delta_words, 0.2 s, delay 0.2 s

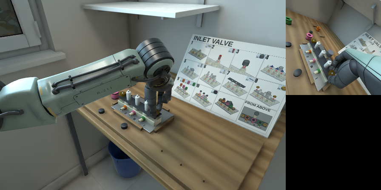R 35 360 497, 1 100 2, 26 -2 97, 16, tips 19 38 148, 31 73 150, 8 74 150, -13 48 76. Base. Camera 448, -1 52 86, 100 2 0

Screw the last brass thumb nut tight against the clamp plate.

R left 1 up 1 cw 28 close 15t502511497i499494498m500496499r500501495 B500500500
